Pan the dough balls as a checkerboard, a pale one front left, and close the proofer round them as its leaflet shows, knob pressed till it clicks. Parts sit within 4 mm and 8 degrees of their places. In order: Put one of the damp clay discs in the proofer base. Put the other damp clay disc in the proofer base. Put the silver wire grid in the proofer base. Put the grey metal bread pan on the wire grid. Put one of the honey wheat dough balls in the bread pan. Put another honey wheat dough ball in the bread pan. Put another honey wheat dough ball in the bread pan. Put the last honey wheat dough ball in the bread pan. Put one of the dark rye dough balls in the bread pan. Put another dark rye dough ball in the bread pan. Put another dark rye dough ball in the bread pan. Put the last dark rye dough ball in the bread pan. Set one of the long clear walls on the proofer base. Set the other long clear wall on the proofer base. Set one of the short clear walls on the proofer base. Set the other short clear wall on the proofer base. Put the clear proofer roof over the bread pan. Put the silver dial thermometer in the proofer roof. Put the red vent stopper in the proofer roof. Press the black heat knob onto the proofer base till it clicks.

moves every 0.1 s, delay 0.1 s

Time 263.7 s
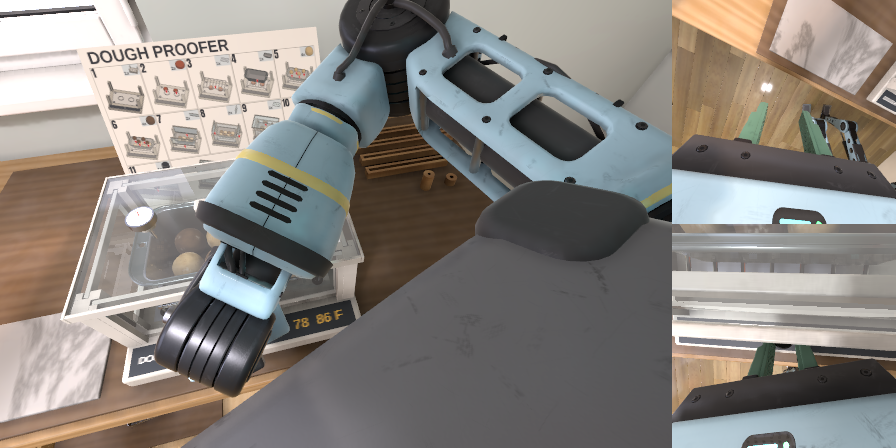C553 R465616287483593532588500547026e513534329 L367576238496600508590500543045e374538158 E464552

hold
R500499499499500500500
hold
R500498499
R500497499
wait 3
R500500500
hold
hold
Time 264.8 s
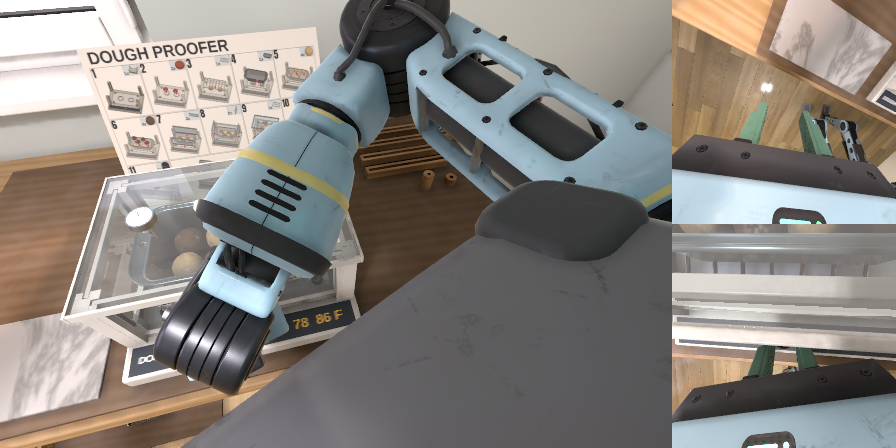C553 R465616287484594531588500547026e513534329 L367576238496600508590500543045e374538158 E464552

hold
R500500500500500500516
hold
hold
hold
R501496498
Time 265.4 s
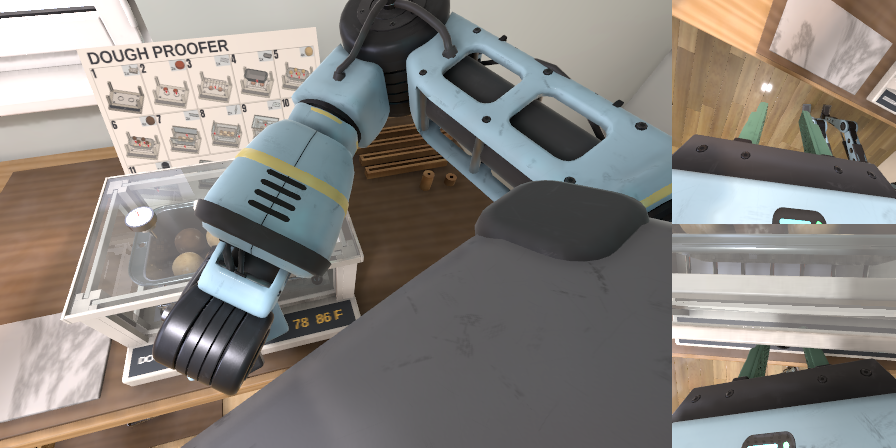C553 R465616287484594531588499547042e513534329 L367577238496600508590500543045e374538158 E464552

R503487495
R504476492
R506464488
R509456487e505469497
R513453490499499500500e511467499
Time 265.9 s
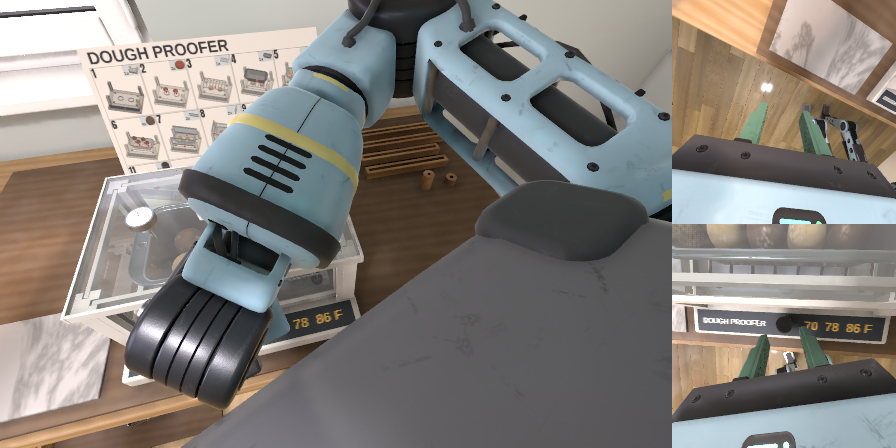C553 R467603283483594531588500547042e514528329 L367577238496600508590500543045e374538158 E464552

R518454497499499499500e522471503 Le500498500
R525458508498498498500e536475509
R529465519498497498500
R531474529497496498500
R533483535497496497500
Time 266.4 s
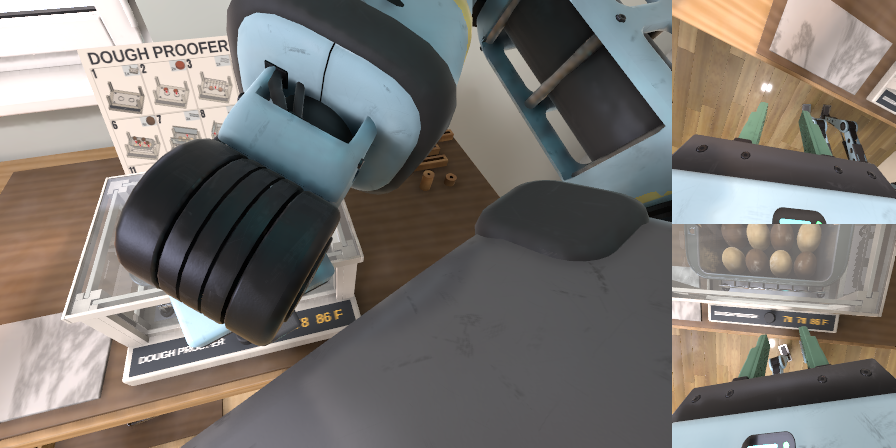C553 R478582285484595528586500550042e530513332 L367577239496600508590500543045e374538158 E464552

R533489539497496497500
R531494540497496498500
R531497541497496498500
R531499542497496497500e563517495
R531499543498496497500
